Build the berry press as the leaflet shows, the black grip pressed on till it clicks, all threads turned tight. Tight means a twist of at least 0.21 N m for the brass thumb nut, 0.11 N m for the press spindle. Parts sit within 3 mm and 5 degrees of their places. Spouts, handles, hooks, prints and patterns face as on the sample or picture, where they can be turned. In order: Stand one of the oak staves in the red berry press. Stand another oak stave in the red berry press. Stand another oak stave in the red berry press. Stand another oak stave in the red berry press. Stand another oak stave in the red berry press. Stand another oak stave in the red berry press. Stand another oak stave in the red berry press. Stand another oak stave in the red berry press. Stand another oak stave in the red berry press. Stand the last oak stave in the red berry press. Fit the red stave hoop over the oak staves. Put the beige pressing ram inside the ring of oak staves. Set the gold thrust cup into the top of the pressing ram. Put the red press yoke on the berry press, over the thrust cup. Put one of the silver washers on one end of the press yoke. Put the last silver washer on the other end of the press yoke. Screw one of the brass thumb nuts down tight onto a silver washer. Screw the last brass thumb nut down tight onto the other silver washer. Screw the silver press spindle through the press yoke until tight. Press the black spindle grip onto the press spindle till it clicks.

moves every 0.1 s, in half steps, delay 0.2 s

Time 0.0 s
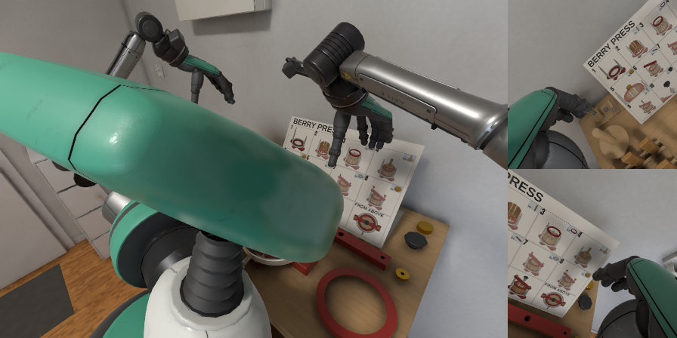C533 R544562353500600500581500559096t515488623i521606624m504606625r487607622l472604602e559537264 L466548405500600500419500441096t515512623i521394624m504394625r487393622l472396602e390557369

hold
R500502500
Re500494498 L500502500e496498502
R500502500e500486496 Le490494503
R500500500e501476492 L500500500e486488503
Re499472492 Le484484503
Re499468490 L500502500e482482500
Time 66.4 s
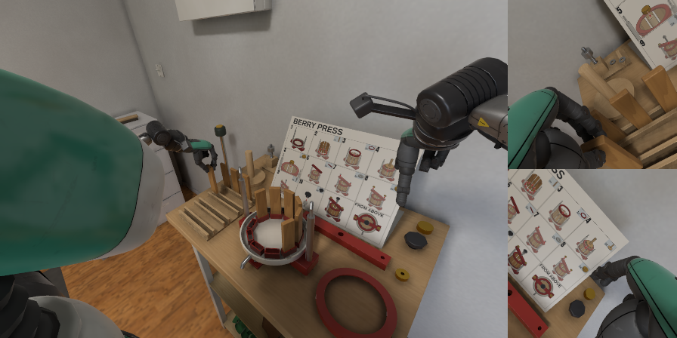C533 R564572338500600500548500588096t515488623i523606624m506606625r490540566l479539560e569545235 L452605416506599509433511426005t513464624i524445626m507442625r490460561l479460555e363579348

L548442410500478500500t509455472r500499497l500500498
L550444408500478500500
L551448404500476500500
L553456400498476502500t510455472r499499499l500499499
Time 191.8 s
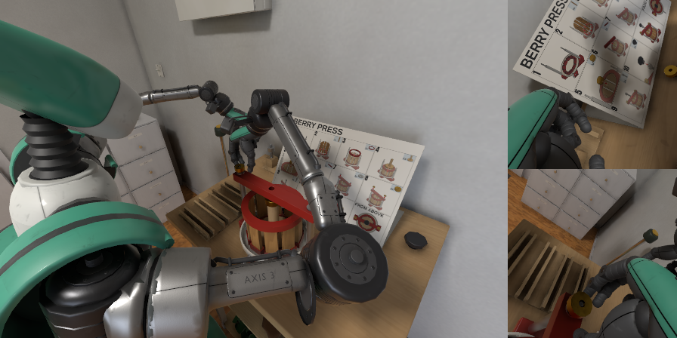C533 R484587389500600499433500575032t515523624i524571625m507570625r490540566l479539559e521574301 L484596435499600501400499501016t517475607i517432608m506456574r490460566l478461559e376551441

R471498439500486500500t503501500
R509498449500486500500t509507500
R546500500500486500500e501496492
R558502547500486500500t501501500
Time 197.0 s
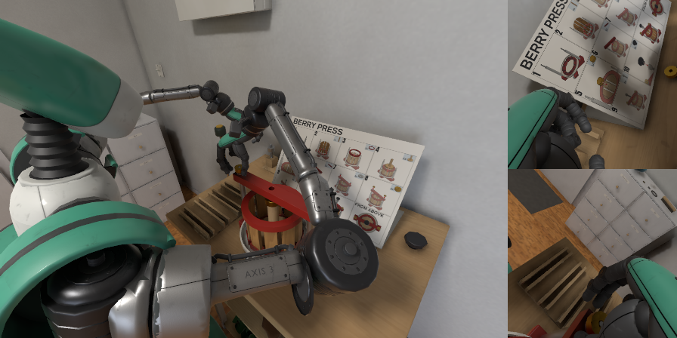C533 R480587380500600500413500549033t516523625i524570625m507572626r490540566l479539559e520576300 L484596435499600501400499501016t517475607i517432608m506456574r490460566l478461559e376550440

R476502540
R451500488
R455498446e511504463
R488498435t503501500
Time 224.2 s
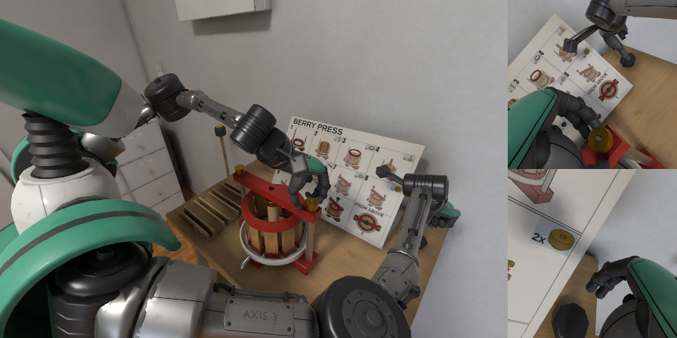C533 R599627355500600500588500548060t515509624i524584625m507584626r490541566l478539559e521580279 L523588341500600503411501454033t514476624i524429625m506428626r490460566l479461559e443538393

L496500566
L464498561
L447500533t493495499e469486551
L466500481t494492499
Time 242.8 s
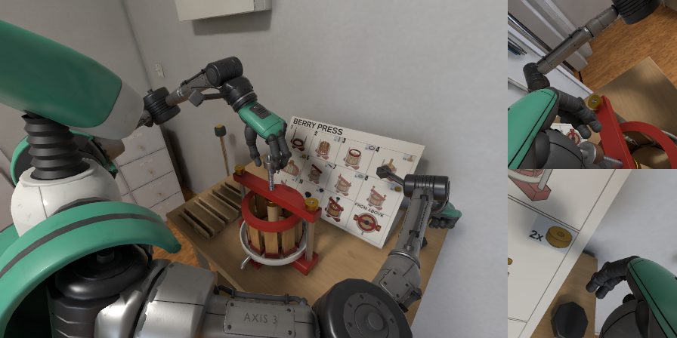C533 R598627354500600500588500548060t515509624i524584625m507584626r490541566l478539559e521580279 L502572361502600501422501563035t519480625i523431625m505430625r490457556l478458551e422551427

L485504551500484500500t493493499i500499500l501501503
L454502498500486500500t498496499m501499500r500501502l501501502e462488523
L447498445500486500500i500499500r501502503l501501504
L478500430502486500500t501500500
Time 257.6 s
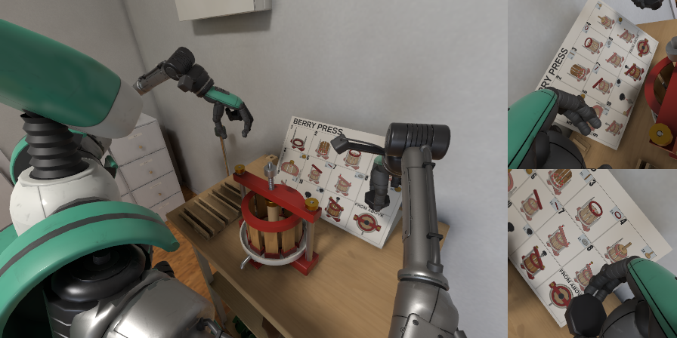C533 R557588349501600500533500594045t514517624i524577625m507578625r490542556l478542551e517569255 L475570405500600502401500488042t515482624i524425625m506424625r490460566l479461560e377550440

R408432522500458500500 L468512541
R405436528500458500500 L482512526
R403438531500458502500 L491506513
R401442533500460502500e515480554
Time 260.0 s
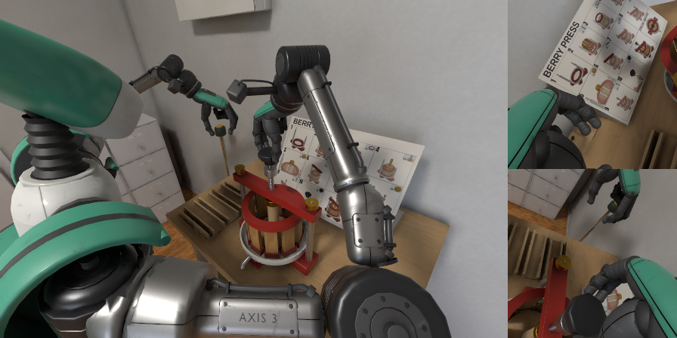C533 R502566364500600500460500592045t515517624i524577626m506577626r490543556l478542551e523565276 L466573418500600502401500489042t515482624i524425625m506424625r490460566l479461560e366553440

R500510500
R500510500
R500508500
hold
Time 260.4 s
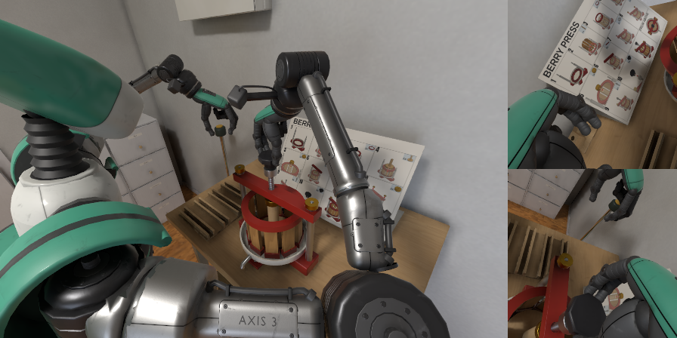C533 R502568364500600500460500592045t515517624i524577626m506577626r490543556l478542551e523566275 L466573418500600502401500489042t515482624i524425625m506424625r490460566l479461560e366553440

hold
R500502500
R500506500
R500510500
R500514500
R500518500
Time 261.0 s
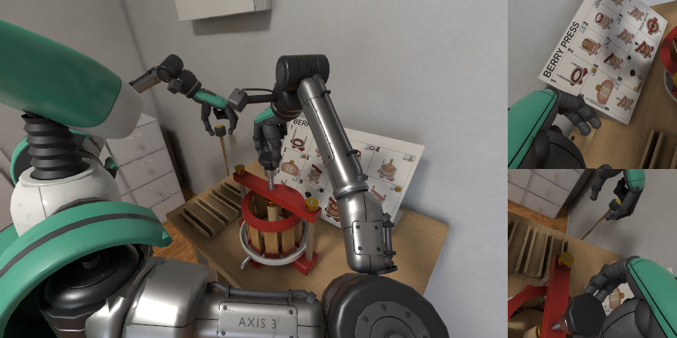C533 R502568364500600500461500592045t515517624i524577625m506577626r490543556l478542551e523566274 L466573418500600502401500489042t515482624i524425625m506424625r490460566l479461560e366553440

R500524500t503546482i498475493
R500528502
R502532502t505546482i498476494m499476492
R502534502
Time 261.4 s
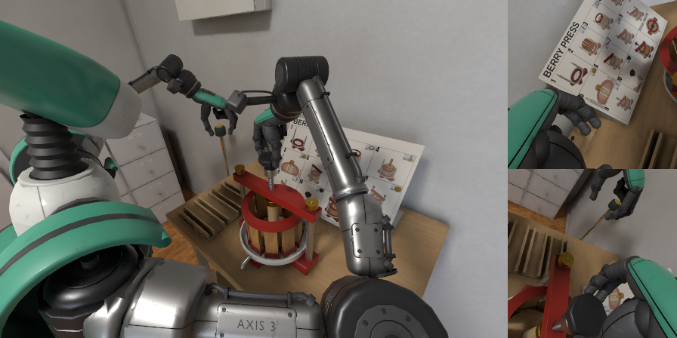C533 R502569364501600501461499592045t514517624i524577625m506577625r490543556l478542551e523567274 L466573417500600502401500489042t515482624i524425625m506424625r490460566l479461560e366553440

R502538500
R504502502500500500500 L504502502
R504500502498500502500
hold
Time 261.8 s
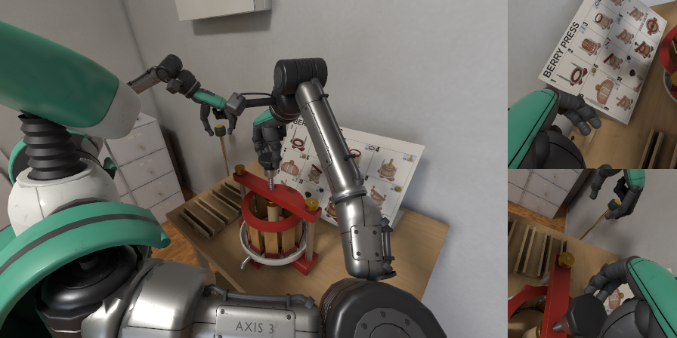C533 R502569364501600502461499592045t514517624i524576625m505577625r490543556l478542551e523567274 L466573417500600502401500489042t515482624i524425625m506424625r490460566l479461560e366553440

hold
hold
hold
R502502500498498500500
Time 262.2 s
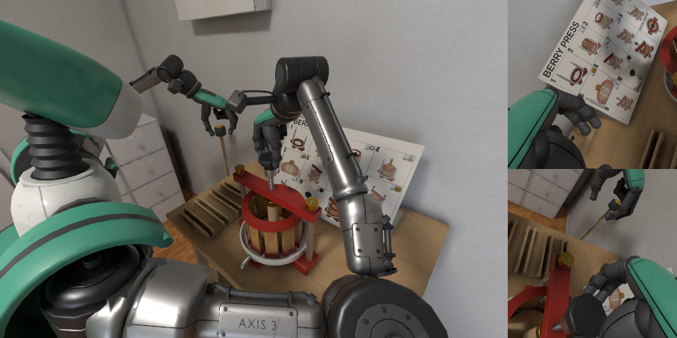C533 R502569364500600501461499592045t515516624i524576625m505577625r490543556l478542551e523567274 L466573418500600502401500488042t515482624i524425625m506424625r490460566l479461560e366553440

R502498500
hold
R500496500
hold
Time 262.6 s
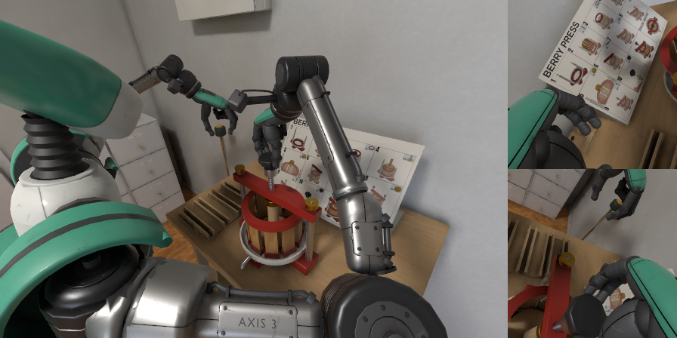C533 R502568364500600500460500592045t515516624i524577625m505577625r490543556l478542551e523567275 L466573418500600502401500489042t515482624i524425625m506424625r490460566l479461560e366553440

hold
Rt501525495i499488498m500488497
Rt500501500i500500501m500499500
R502482500t500499500i500501500m500501500
R502468496t500499500i500501500m500501500
R508456481t500499500i500502500m500502500
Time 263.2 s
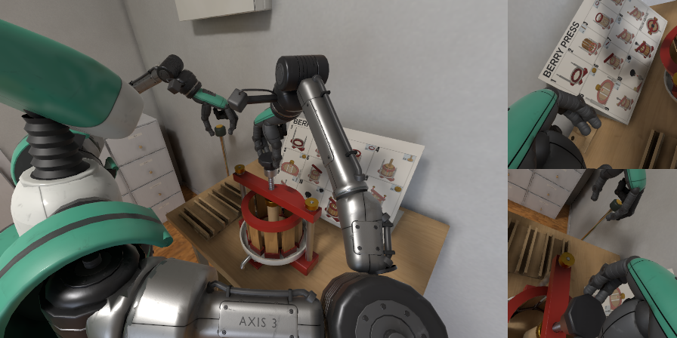C533 R502568364500600500460500592049t515514624i525578626m505578626r490543556l478542551e523566275 L466573418500600502401500489042t515482624i524425625m506424625r490460566l479461560e366553440

R513456463t500494500i500505500m500505500r500499502l500499502
R525448442t500491500i499510500m501510500r500499504l500499503
R533444427t500491500i499510500m501510500l501498506
R537442419t500495500i499506500m501506500r500499506l501499504
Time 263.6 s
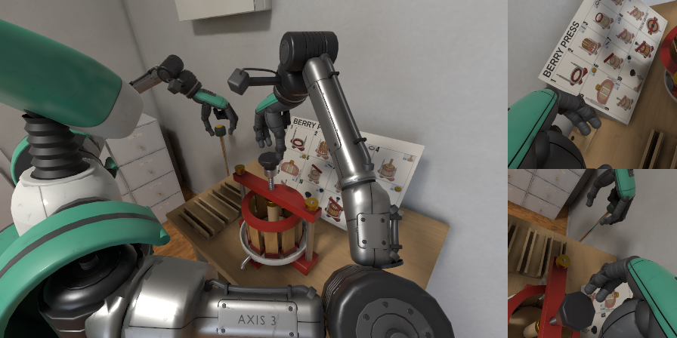C533 R505558358500600500460500592059t515509624i524583626m505583626r490542558l478541553e523563273 L466573418500600502401500489042t515482624i524425625m506424625r490460566l479461560e366553440

R537446419t500499500i500501500m500501500l500500503e490482457
R535464427r500499505l500500502e488486455
R532484437r500500502
R524504456r500500502l501500501
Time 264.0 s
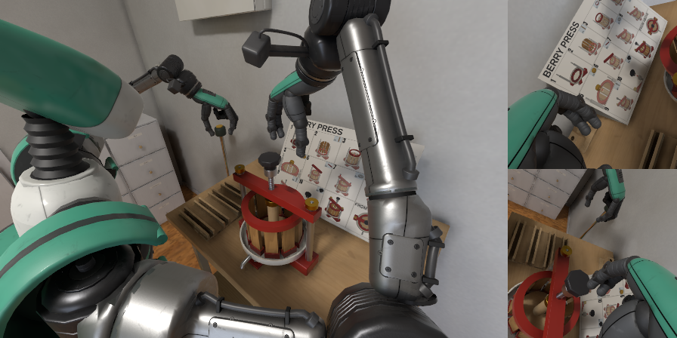C533 R512548341500600500460500592069t515505624i524589626m506589626r490541564l478540557e521560264 L466573418500600502401500489042t515482624i524425625m506424625r490460566l479461560e366553440

R514512475l501500501
R505510490
R500504498l500499501
hold
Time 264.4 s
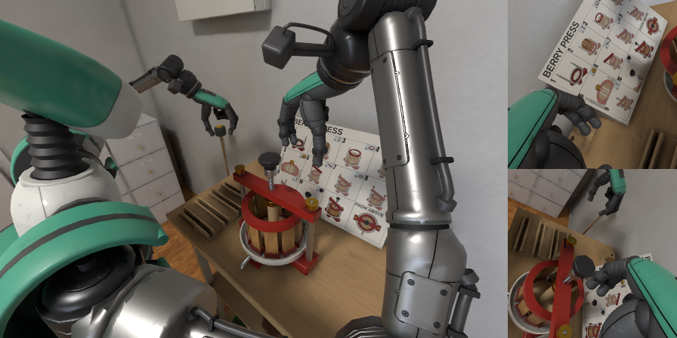C533 R516549335500600500460500592068t515505624i524589626m506588626r490541566l479540559e519561258 L466573418500600502401500488042t515482624i524425625m506424625r490460566l479461560e366553440

hold
hold
hold
hold
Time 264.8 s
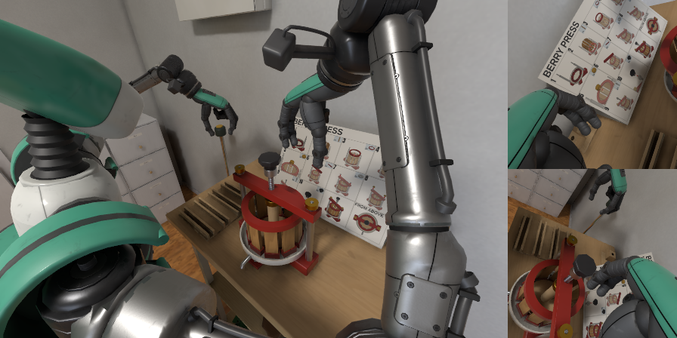C533 R516549335500600500460500592068t515505624i524589626m506588626r490541566l478539559e519561258 L466573418500600502401500489042t515482624i524425625m506424625r490460566l479461560e366553440

hold
hold
hold
hold
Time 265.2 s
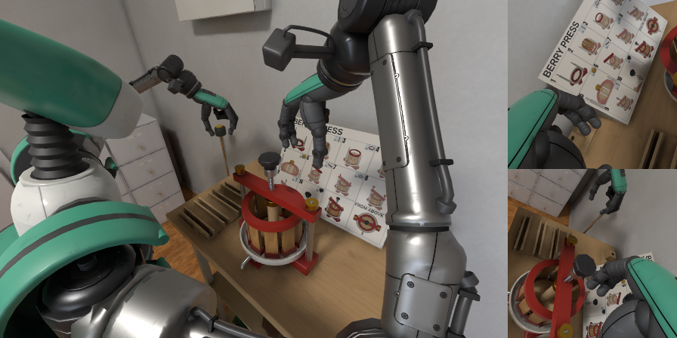C533 R516549335500600500460500592068t515505624i524589626m506588626r490541566l478539559e519561258 L466573418500600502401500489042t515482624i524425625m506424625r490460566l479461560e366553440

hold
hold
hold
hold
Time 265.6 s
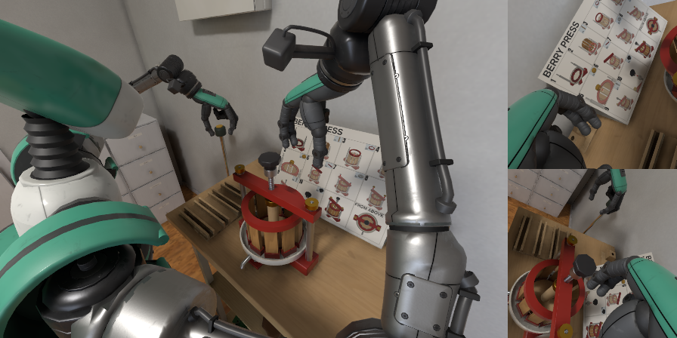C533 R516549335500600500460500592068t515505624i524589626m506588626r490541566l478539559e519561258 L466573418500600502401500489042t515482624i524425625m506424625r490460566l479461560e366553440

done
